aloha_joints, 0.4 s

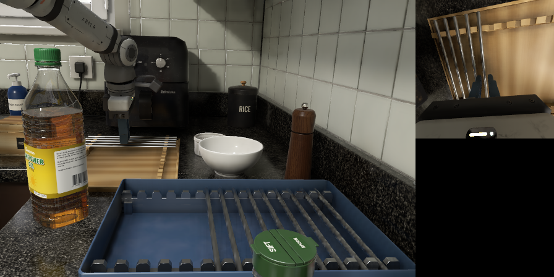R joints -60 61 53 6 57 60, 419 666 959, 1 18 -98, -4 -98 -18, 14. Torso joints 569. Base. Camera 548 -226 1199, 10 96 -26, 100 -9 3
[-1.053, 1.068, 0.931, 0.099, 0.987, 1.042, 0.13, 0.569, 0.000, 0.000, 0.000]

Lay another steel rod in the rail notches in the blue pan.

[-1.056, 1.110, 0.911, 0.100, 0.962, 1.042, 0.13, 0.569, 0.000, 0.000, 0.000]
